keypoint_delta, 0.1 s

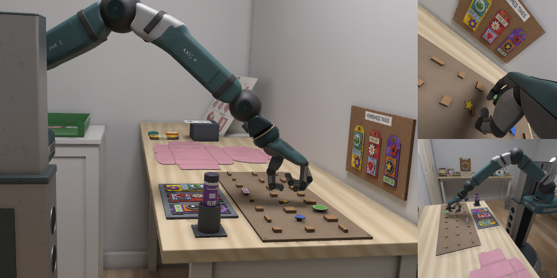R 203 312 1088, 0 100 0, 100 0 -8, 11, tips 17 28 106, 18 64 108, 6 43 74. Base. Camera 343, 1 17 99, 100 -4 0

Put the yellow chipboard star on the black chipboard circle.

R500500500495500500504500500t500500500i500501500m499500500 B519500500
